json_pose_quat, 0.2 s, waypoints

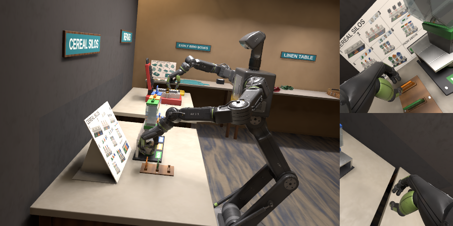R 467 -399 295, -1 0 -100, 100 -6 -1, 22, tips 15 28 124, 24 65 125, 6 66 125, -10 40 66, -22 39 60. L 555 383 90, 0 0 -100, -100 0 0, 16, tips 15 -31 124, 24 -62 125, 6 -62 125, -10 -40 66, -22 -40 60. Base. Camera 473 1771 605, 0 -97 -22, -99 -2 10
{"right": {"position": [0.467, -0.399, 0.295], "rotation": [0.001, -0.726, -0.687, 0.004], "gripper": 0.022, "thumb": [0.015, 0.028, 0.124], "index": [0.024, 0.065, 0.125], "middle": [0.006, 0.066, 0.125], "ring": [-0.010, 0.040, 0.066], "little": [-0.022, 0.039, 0.060]}, "left": {"position": [0.555, 0.383, 0.090], "rotation": [0.001, -0.706, 0.709, -0.001], "gripper": 0.016, "thumb": [0.015, -0.031, 0.124], "index": [0.024, -0.062, 0.125], "middle": [0.006, -0.062, 0.125], "ring": [-0.010, -0.040, 0.066], "little": [-0.022, -0.040, 0.060]}, "base": [0.000, 0.000, 0.000]}

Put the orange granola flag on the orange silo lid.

{"right": {"position": [0.467, -0.398, 0.295], "rotation": [0.002, -0.726, -0.688, -0.001], "index": [0.024, 0.066, 0.126], "little": [-0.021, 0.039, 0.059]}, "left": {"position": [0.555, 0.380, 0.054], "gripper": 0.013, "thumb": [0.015, -0.032, 0.124], "index": [0.023, -0.061, 0.125], "middle": [0.006, -0.061, 0.125], "ring": [-0.010, -0.040, 0.067], "little": [-0.021, -0.040, 0.060]}, "base": [0.001, 0.000, 0.000]}
